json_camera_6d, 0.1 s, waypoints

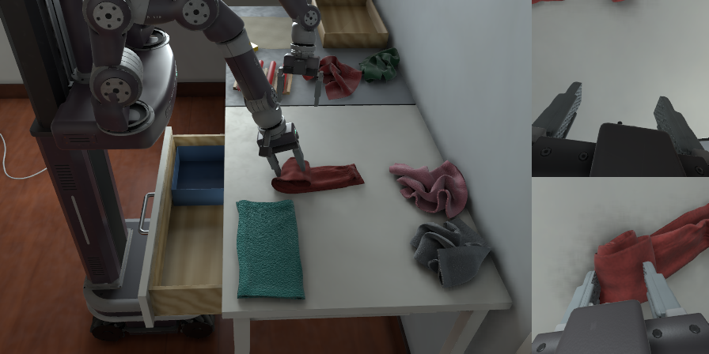R 63 -25 1288, 34 72 61, 94 -21 -27, 56. L 91 -219 1388, -7 92 38, -98 -14 15, 94. Base. Camera 1015, 2 -74 -67
{"right": {"position": [0.063, -0.025, 1.288], "rotation": [0.063, -0.662, 0.747, 0.939, -0.214, -0.269], "gripper": 0.056}, "left": {"position": [0.091, -0.219, 1.388], "rotation": [-0.186, 0.364, -0.913, -0.980, -0.136, 0.146], "gripper": 0.094}, "base": [0.000, 0.000, 0.000]}

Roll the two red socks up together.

{"right": {"position": [0.065, -0.023, 1.289], "rotation": [0.063, -0.664, 0.745, 0.936, -0.219, -0.274], "gripper": 0.046}, "left": {"position": [0.092, -0.219, 1.388], "rotation": [-0.196, 0.365, -0.910, -0.978, -0.139, 0.154], "gripper": 0.094}, "base": [0.000, 0.000, 0.000]}
